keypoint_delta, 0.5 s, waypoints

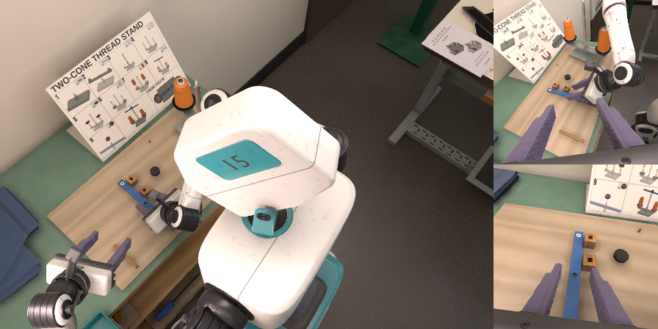R -289 1277 572, -56 68 48, 66 0 75, 48. L -308 1029 361, 15 66 74, 98 1 -20, 70. Base. Camera 1334, 1 88 48, 100 -1 0

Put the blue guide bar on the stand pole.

R493521507524501528472500470 L500500500 B500500500
